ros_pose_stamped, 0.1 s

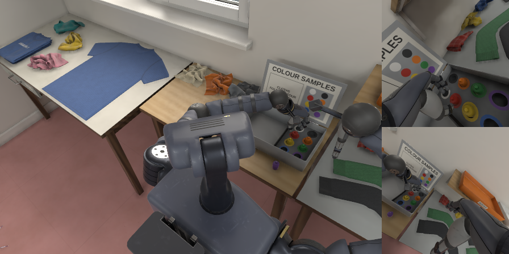R 443 -162 352, 0 0 -100, 100 0 0, 96, tips 15 -12 123, 21 106 124, 4 106 125, -13 107 122, -28 104 102. L 645 31 95, -1 -1 -100, -85 52 0, 31, tips 15 -24 124, 24 -70 125, 7 -70 125, -10 -40 66, -21 -39 59. Base. Camera -165 -187 1006, 45 49 -75, 64 -76 -11
right_pose: {position: {x: 0.4434, y: -0.1615, z: 0.3521}, orientation: {x: -0.707, y: -0.707, z: 0.000, w: 0.000}}
right_gripper: {position: 0.0960}
right_thumb: {thumb_x: 0.0149, thumb_y: -0.0120, thumb_z: 0.1231}
right_index: {index_x: 0.0211, index_y: 0.1056, index_z: 0.1242}
right_middle: {middle_x: 0.0039, middle_y: 0.1063, middle_z: 0.1253}
right_ring: {ring_x: -0.0125, ring_y: 0.1067, ring_z: 0.1216}
right_little: {little_x: -0.0282, little_y: 0.1044, little_z: 0.1022}
left_pose: {position: {x: 0.6453, y: 0.0308, z: 0.0945}, orientation: {x: 0.487, y: -0.873, z: 0.002, w: 0.004}}
left_gripper: {position: 0.0311}
left_thumb: {thumb_x: 0.0148, thumb_y: -0.0237, thumb_z: 0.1241}
left_index: {index_x: 0.0239, index_y: -0.0698, index_z: 0.1252}
left_middle: {middle_x: 0.0065, middle_y: -0.0699, middle_z: 0.1251}
left_ring: {ring_x: -0.0095, ring_y: -0.0404, ring_z: 0.0657}
left_little: {little_x: -0.0215, little_y: -0.0388, little_z: 0.0595}
base: {forward: 0.0000, left: 0.0000, turn_left: 0.000}

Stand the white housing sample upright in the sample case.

right_pose: {position: {x: 0.4434, y: -0.1614, z: 0.3521}, orientation: {x: -0.707, y: -0.707, z: 0.000, w: 0.000}}
left_pose: {position: {x: 0.6454, y: 0.0308, z: 0.1160}, orientation: {x: 0.487, y: -0.873, z: 0.002, w: 0.004}}
left_gripper: {position: 0.0332}
left_thumb: {thumb_x: 0.0148, thumb_y: -0.0227, thumb_z: 0.1241}
left_index: {index_x: 0.0237, index_y: -0.0702, index_z: 0.1250}
left_middle: {middle_x: 0.0065, middle_y: -0.0713, middle_z: 0.1251}
left_ring: {ring_x: -0.0095, ring_y: -0.0404, ring_z: 0.0653}
left_little: {little_x: -0.0214, little_y: -0.0387, little_z: 0.0596}
base: {forward: 0.0000, left: 0.0000, turn_left: -0.001}
